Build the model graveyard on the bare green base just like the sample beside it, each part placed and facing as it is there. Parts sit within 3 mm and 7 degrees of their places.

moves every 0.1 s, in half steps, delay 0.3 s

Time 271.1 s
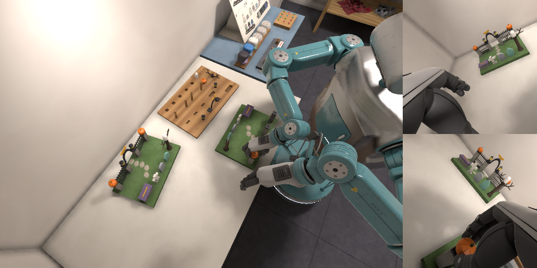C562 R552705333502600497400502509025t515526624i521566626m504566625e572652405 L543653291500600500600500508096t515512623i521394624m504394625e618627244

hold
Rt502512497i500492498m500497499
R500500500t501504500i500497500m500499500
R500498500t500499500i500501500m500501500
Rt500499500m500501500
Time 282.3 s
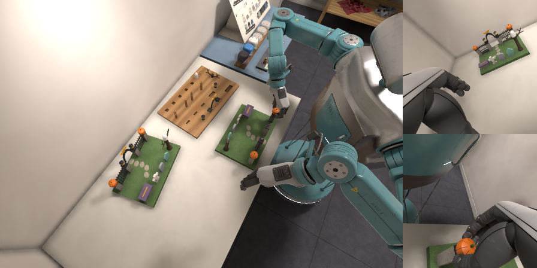C562 R585707387499600502527502404025t516525624i520565625m504565625e592659478 L543654291500600500600500508096t515512623i521394624m504394625e618627244

R500496500t500498499i500502499m500502499
R500492500t500498500i500503500m500503500
R500478500t500494500i500508500m500507500e498482496
R498464502t500496500i500507500
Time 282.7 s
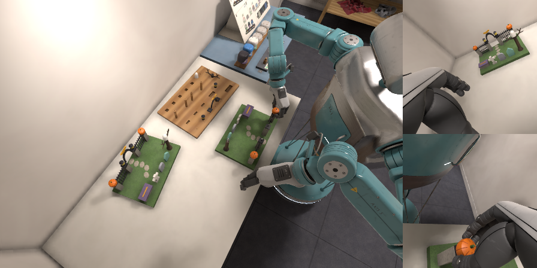C562 R585706387499600502527502404030t516523625i521567626m504568625e592659478 L543654291500600500600500508096t515512623i521394624m504394625e618627244

R487456512500506500500t499498500
R473458527500512500500
R452470550500518498500
R436484568500522498500
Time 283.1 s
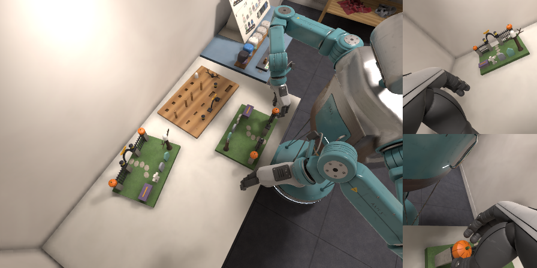C562 R584700388499600502526502403041t516518624i521575625m504575625e592655479 L543653291500600500600500508096t515512623i521394624m504394625e618627244

R427492577500524500500
R425498579500526500500
R423500580500528500500
R423500580500528500500e526496517
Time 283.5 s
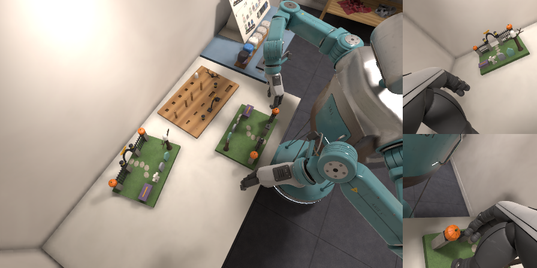C562 R572695401500600502511502401042t515518625i521575625m504575625e600654486 L543654291500600500600500508096t515512623i521394624m504394625e618627244

R425502579500528502500e522494514
R425502579502530502500e517496510
R425504579502530500500
R425506579500530500500
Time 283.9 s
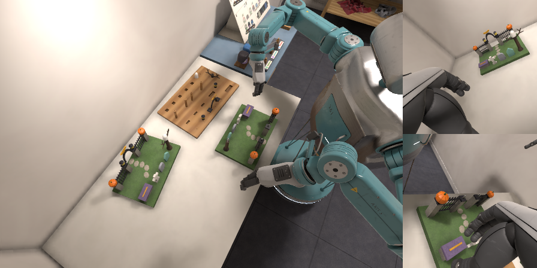C562 R555695418501600501491501400042t515519625i521575625m504575625e606654490 L543654291500600500600500508096t515512623i521394624m504394625e618627244

R425510577500530502500
R425512577500530502500
R425516577500528502500
R425520577500528502500
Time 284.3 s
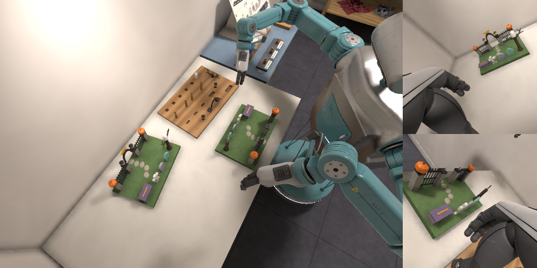C562 R540696435501600501469501405042t515519625i521575625m504575625e607655490 L543654291500600500600500508096t515512623i521394624m504394625e618627244

R426530575502528502500
R432538571502526502500e469506479
R443546559500522502500e471508479
R453552548500520502500
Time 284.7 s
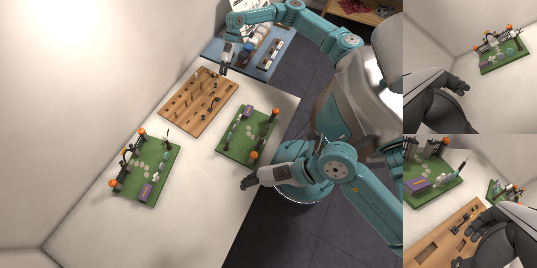C562 R524701451501600500450501413042t515519625i521575625m504575625e602656487 L543654291500600500600500508096t515512623i521394624m504394625e618627244

R471550530500516502500
R486542514502510500500
R494524503
R498508500500502502500
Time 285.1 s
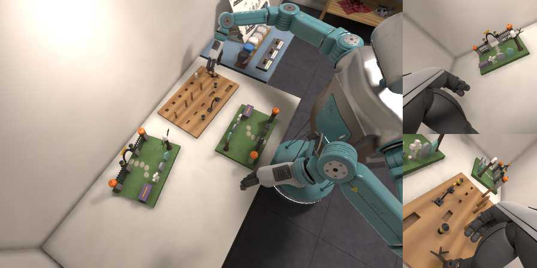C562 R515710461501600500439500421042t515519625i521575625m504575625e597659483 L543653291500600500600500508096t515512623i521394624m504394625e618627244

hold
R502500500500500500500
R500504500t500504500i501497500m500498500
R500520498t500507500i501495500m500496500
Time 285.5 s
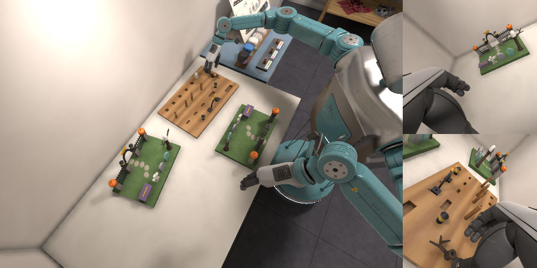C562 R513714462500600500436500423042t515519625i521575625m504575625e597660483 L543654291500600500600500508096t515512623i521394624m504394625e618627244

R502538498i500495500m500496500
R502548498t500505500i500495500m500496500
R500548500t500505500i500495500m500496500
R500534500t500504500i500495500m500496500
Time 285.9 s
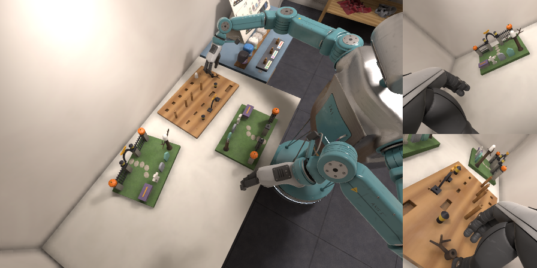C562 R514718462500600500436501423032t515524625i521571625m504571625e597662482 L543654291500600500600500508096t515512623i521394624m504394625e618627244

R500520500t500505500i500495500m500496500
Rt500504500i500495500m500496500
Rt500504500i500494500m500496500
Rt500505500i500494500m500496500
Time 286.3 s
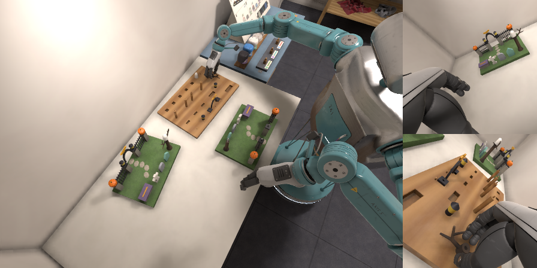C562 R514725462500600500436501423021t515529625i521565626m504567625e596665481 L543654291500600500600500508096t515512623i521394624m504394625e618627244

Rt500505500i500494500m500496500
Rt500505500i500494500m500496501
Rt500500499i500499499m500496500
Rm500495500
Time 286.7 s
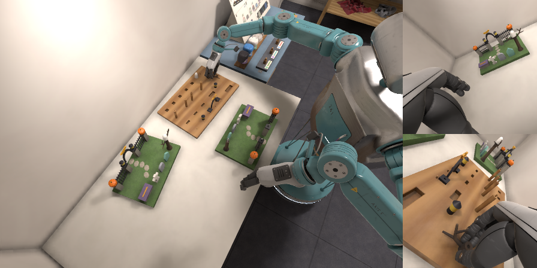C562 R514726462500600500436500423011t515534625i521559626m504561625e596665481 L543653291500600500600500508096t515512623i521394624m504394625e618627244

Rt500504499i500496499m500499500
Rt500509498i499493499m500500499
Ri499494499
Rt501507498m500499499
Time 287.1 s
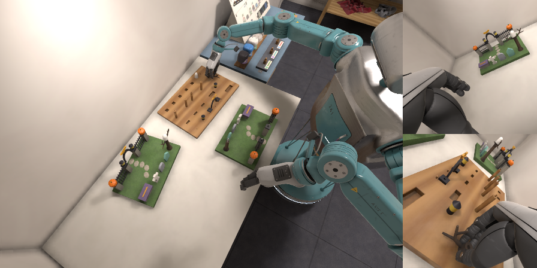C562 R514726462500600500436500423010t515533625i522558626m504558626e596665481 L543654291500600500600500508096t515512623i521394624m504394625e618627244

hold
Rt501506499
hold
R500498500
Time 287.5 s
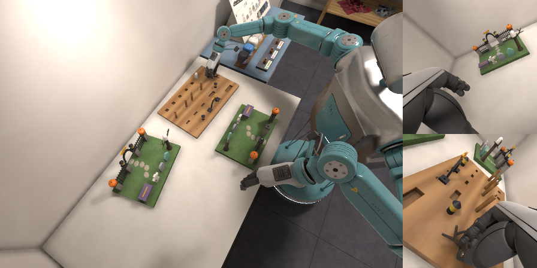C562 R514726462500600500436500423008t515535624i521557626m504559625e596665481 L543654291500600500600500508096t515512623i521394624m504394625e618627244

R500484500500502500500
R500464496500504500500
R501442488500512500500
R503428475500518500500e517462520
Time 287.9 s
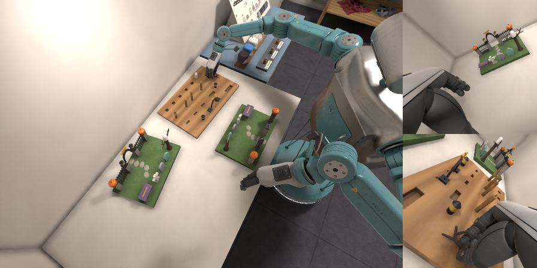C562 R514724462500600500436501423008t515535625i521557626m504559625e596665481 L543654291500600500600500508096t515512623i521394624m504394625e618627244

R505426459500524500500
R507430441498528500500t501507498
R507440425498530500500t502508498i500494498
R508450414500532500500m500498499
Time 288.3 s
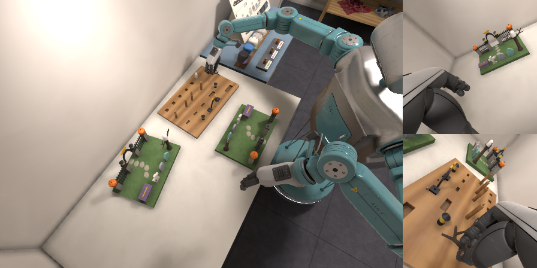C562 R514713458500600501429501430008t515535625i521557626m504559625e600658485 L543654291500600500600500508096t515512623i521394624m504394625e618627244

R511458404500534498500
R510464398498536498500
R510470396498538500500e466472472
R512476394500540500500e457476463
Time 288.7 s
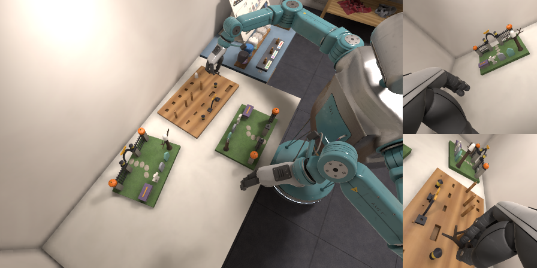C562 R516700439500600501414501450008t515535625i522556626m504559625e600653485 L543653291500600500600500508096t515512623i521394624m504394625e618627244

R511478392500540500500e448478450
R511484392498538500500
R510484394498538500500
R512488394500540500500
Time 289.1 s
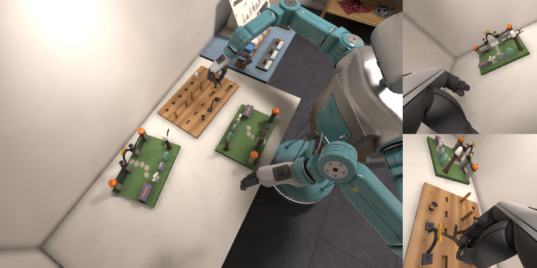C562 R519694417501600501403501475008t515535625i522556626m504559625e591649477 L544654291500600500600500508096t515512623i521394624m504394625e618627244

R511492392500540500500e442480402
R511494390500538500500e447482390
R511494390500538500500e456482384
R513496390498536500500
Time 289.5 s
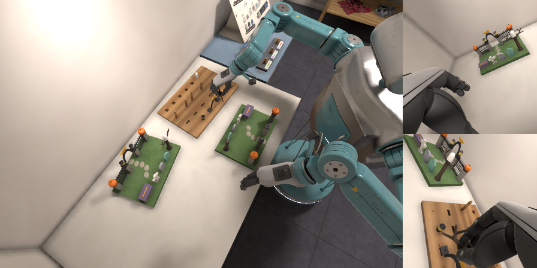C562 R521692395500600500400500503008t515535625i522556626m504559625e578645460 L543653291500600500600500508096t515512623i521394624m504394625e618627244

R511498390500536500500
R511500390500534500500
R512502394500532500500
R511508404500528502500e508504378
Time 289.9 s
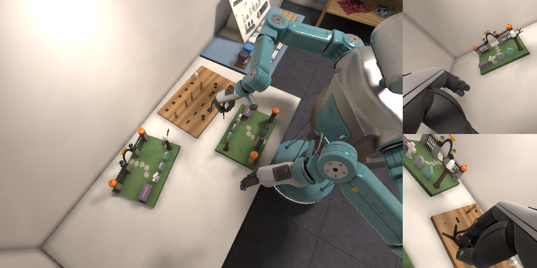C562 R523691372500600500405500530008t515535625i522556626m504559625e571643434 L543654291500600500600500508096t515512623i521394624m504394625e618627244

R508516431500520502500e511506410
R505520457500512500500
R502514482498506500500
hold
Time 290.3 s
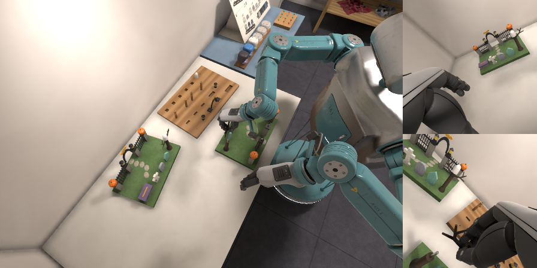C562 R525692353500600500412500547008t515535625i522556626m504559625e571644409 L543654291500600500600500508096t515512623i521394624m504394625e618627244

R500502500
hold
R500500500500502500500
R502502500494506503500
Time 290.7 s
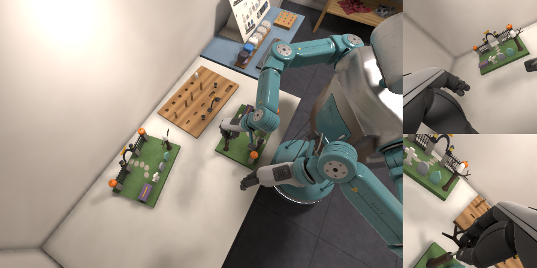C562 R525694350500600500414500551008t515535625i522556626m504559625e572645406 L543654291500600500600500508096t515512623i521394624m504394625e618627244

R504504498491510505500
R502508498
R500510498
R500512500
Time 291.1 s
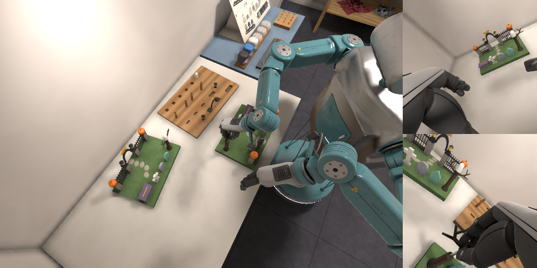C562 R526695349499600497415501553008t515535625i522556626m504559625e572646407 L543654291500600500600500508096t515512623i521394624m504394625e618627244

R500512500
R500512500
R500512500
R500510500
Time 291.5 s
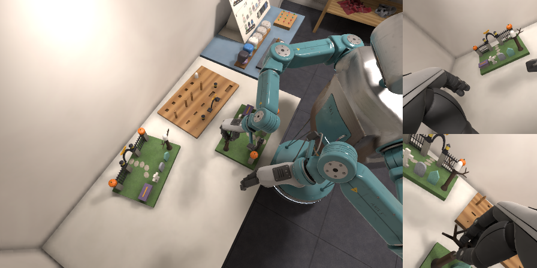C562 R526697349498600496416500555008t515535625i522556626m504559625e571647407 L543654291500600500600500508096t515512623i521394624m504394625e618627244

R500510500
R500512500
R500512500
R500512500
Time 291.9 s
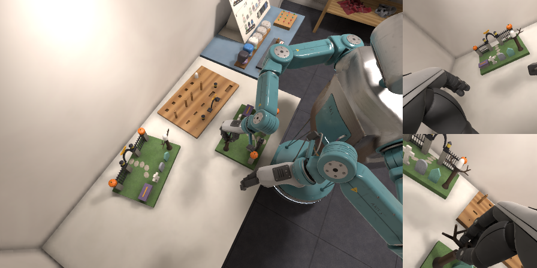C562 R526699349498600496416501555008t515535625i522556626m504559625e571648407 L543653291500600500600500508096t515512623i521394624m504394625e618627244

R500512500
R500512500
R500510500
R500510500
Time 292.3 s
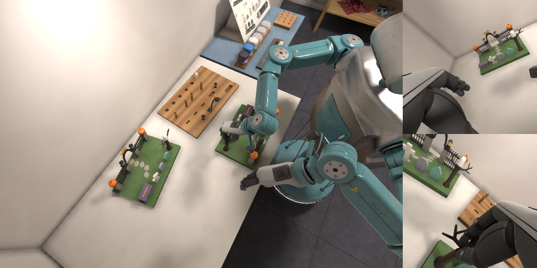C562 R526702349498600496416501555008t515535625i522556626m504559625e571650407 L543654291500600500600500508096t515512623i521394624m504394625e618627244

R500510500
hold
hold
Rt500506498i499495498m500499500
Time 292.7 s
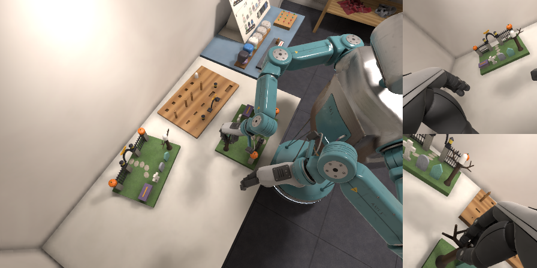C562 R526704349498600496416500555008t515535625i522556626m504559625e571651407 L543653291500600500600500508096t515512623i521394624m504394625e618627244

Rt500502499i500498499
Rt500499500i500501500m500501500
Rt500499500i500501500
Rt500498500i500502500m500502500
Rt500498500i500503500m500503500
Rt501495500i500507500m500506500
Rt501491500i500511500m500510500
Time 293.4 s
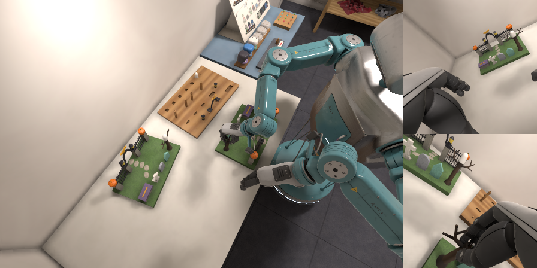C562 R526704349498600496416501555012t515533625i522558626m504561625e571651407 L543654291500600500600500508096t515512623i521394624m504394625e618627244

Rm500507500
Rt500496499m500503500
hold
Ri499500499
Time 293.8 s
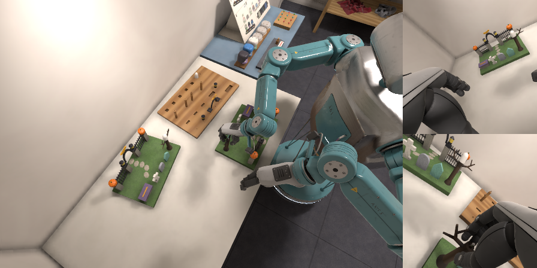C562 R526704349498600496416501555029t515525625i522568626m504569625e571651407 L543653291500600500600500508096t515512623i521394624m504394625e618627244

hold
R500498500
hold
R500496500
R500492500
R500476500
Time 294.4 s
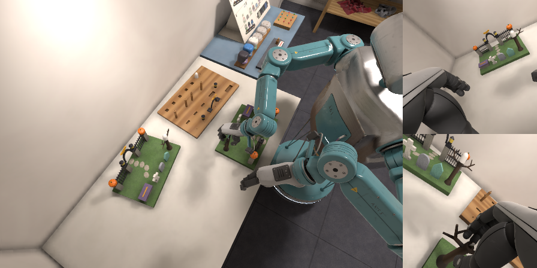C562 R526704349498600496416501555030t515524624i521569625m504570625e571651407 L543654291500600500600500508096t515512623i521394624m504394625e618627244

R500456502e502468504
R499436510
R495428525
R489440556
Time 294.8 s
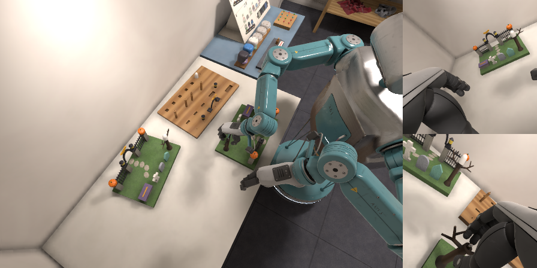C562 R526701349498600496416501555030t515524624i521569625m504570625e571648407 L543654291500600500600500508096t515512623i521394624m504394625e618627244

R482460587502500500500
R479480607
R477494613502500498500e500492601
R477504613e506496598
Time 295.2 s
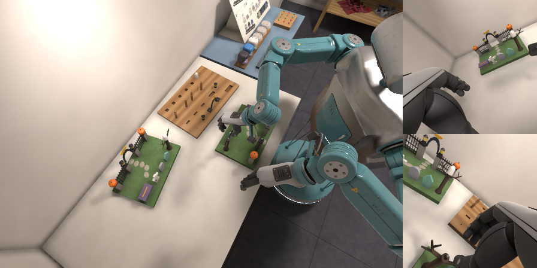C562 R524688357498600496416500555030t515524624i521569625m504570625e570642417 L543654291500600500600500508096t515512623i521394624m504394625e618627244

R477510613502500498500e511504593
R479516613504500498500e517510591
R479524609e520514584
R480538603e521520576
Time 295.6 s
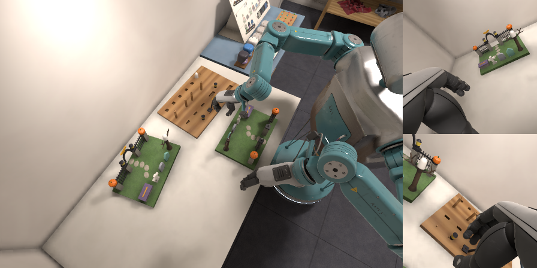C562 R519687384499600497416500555030t515524624i521569625m504570625e571641438 L543654291500600500600500508096t515512623i521394624m504394625e618627244

R481550593502500500500
R486560572
R490564552502500500500
R493560529
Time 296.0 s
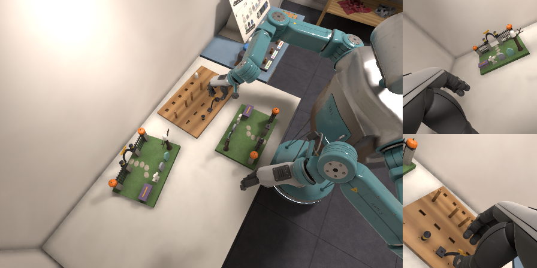C562 R515693404499600498416500555030t515524624i521569625m504570625e576645455 L543654291500600500600500508096t515512623i521394624m504394625e618627244

R497548512502500500500
R498526504
hold
hold
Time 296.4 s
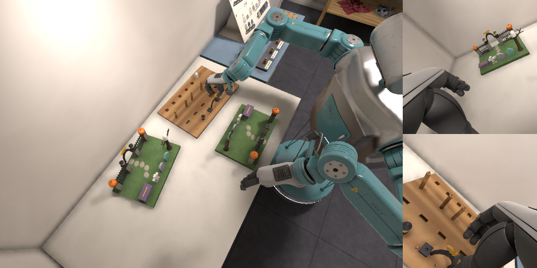C562 R513705413500600499416500555030t515524624i521569625m504570625e578652459 L543653291500600500600500508096t515512623i521394624m504394625e618627244

hold
R500516498500498500500t500504500i500496500m500495500
R498532498
R498540498500498498500m500495500e497512494
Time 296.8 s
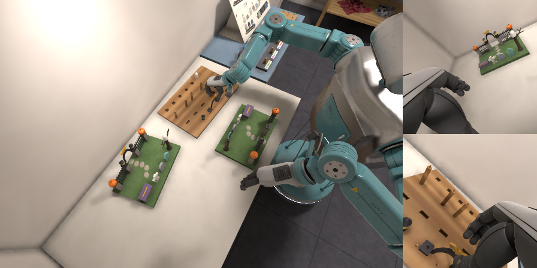C562 R513708414500600500416500555030t515524624i521569625m504570625e578652459 L543653291500600500600500508096t515512623i521394624m504394625e618627244

R500536500t500503500i500496500m500495500
R500526500m500495500
R500516500t499503500i500496500m500495500
R500506500t499503500i500496500m500495500
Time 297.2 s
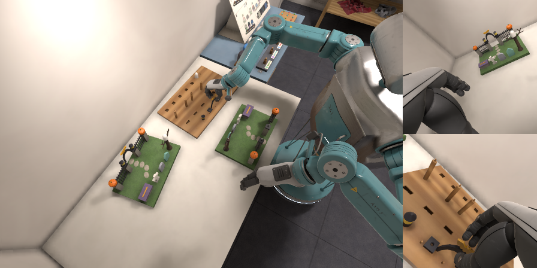C562 R513715413501600500415501553019t516529624i521564625m504562625e577655459 L543653291500600500600500508096t515512623i521394624m504394625e618627244

Rt500503500i500496500m500495500
Rt500503500i500496500m500495500
Rt500503500i500496500m500495500
Rt500503500i500496500m500495500
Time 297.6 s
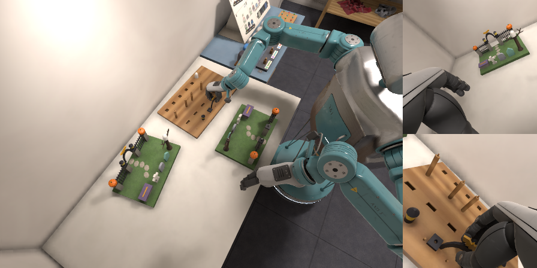C562 R513717413500600500415501553011t515532624i521560625m504557625e577656458 L543654291500600500600500508096t515512623i521394624m504394625e618627244

Rt500504500i500496500
Rt500499500i500495500m500499499
Ri500495500m500500499
Rt500504499i500499499m500497499
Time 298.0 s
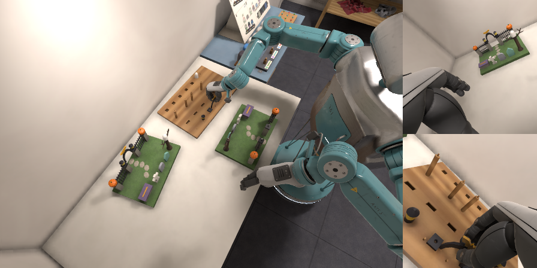C562 R513717413500600500415501553003t515535624i521554625m504552626e577656458 L543654291500600500600500508096t515512623i521394624m504394625e618627244

Rt501510498i500498498m500496499
Rt501511497i500498498
Ri500496498m501496498
R500498500m501495498
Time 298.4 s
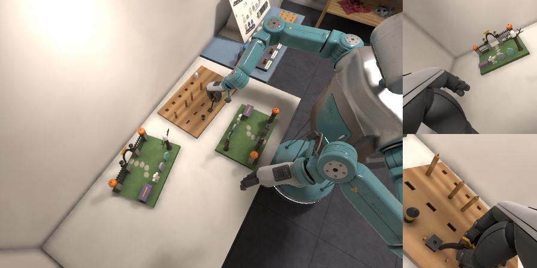C562 R513717413500600500415501553002t515535624i521553625m504551625e577656458 L543654291500600500600500508096t515512623i521394624m504394625e618627244

R500482500
R502462498
R505440493
R512426486
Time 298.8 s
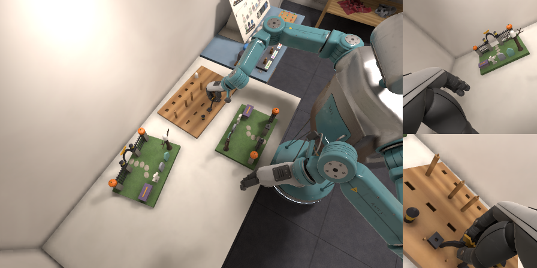C562 R513714413500600500415501553000t516536624i521553625m504551626e577655459 L543654291500600500600500508096t515512623i521394624m504394625e618627244

R525426475e499458494
R538436463
R552446449
R561456440500498500500
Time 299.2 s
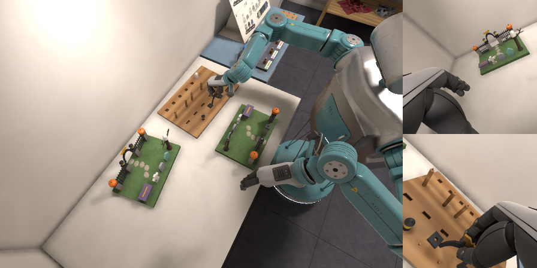C562 R517700409500600500415500553000t516536624i521553625m504551626e577649459 L543653291500600500600500508096t515512623i521394624m504394625e618627244

R570466431
R574472427e487468455
R576478425e489446445
R576482425502498498500e497426438
